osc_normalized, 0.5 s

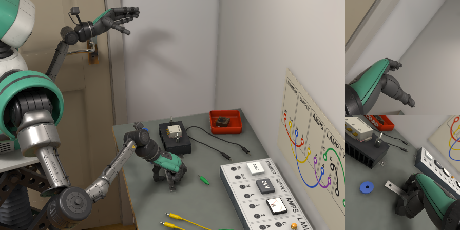R 418 -318 -4, -1 0 -100, 94 -35 -1, 17, tips 17 24 106, 17 69 107, 6 43 74, -10 40 66, -22 39 60. L 521 112 362, 74 -67 -8, -66 -70 -27, 96, tips 15 12 123, 21 -106 124, 4 -106 125, -13 -107 122, -28 -104 102. Camera -300 -1540 1242, 42 70 -57, 86 -51 0

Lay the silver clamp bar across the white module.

[-0.005, 0.000, 0.005, 0.000, 0.000, 0.000, 0.82, -0.002, 0.028, 0.000, 0.007, -0.053, 0.001, 0.000, 0.000, 0.000, 0.000, 0.000, 0.000, 0.000, 0.000, 0.000, 0.000, 0.000, 0.000, 0.000, 0.000, 0.000, -1.00, 0.000, 0.000, 0.000, 0.000, 0.000, 0.000, 0.000, 0.000, 0.000, 0.000, 0.000, 0.000, 0.000, 0.000, 0.000]
